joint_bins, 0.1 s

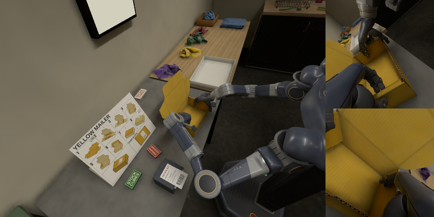R joints 21 53 -66 102 18 -98 50, 512 -63 52, 3 -8 -100, 100 3 3, 96, tips 15 -9 123, 24 105 124, 6 106 126, -9 40 66, -21 39 60. L joints 47 77 -80 75 112 -73 -61, 522 149 69, 1 -11 -99, -11 99 -11, 16, tips 15 -30 122, 22 -60 122, 6 -62 122, -9 -40 60, -21 -39 54. Torso joints 478. Base. Camera 250 651 834, 46 -52 -72, -80 -59 -8

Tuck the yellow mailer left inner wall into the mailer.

128 128 128 128 128 128 128 255 128 128 128 128 128 128 128 128 128 128 128 128 128 128 128 129 127 129 127 129 127 126 0 128 128 128 128 128 128 128 128 128 127 127 127 128 128 128 128 128 128 128
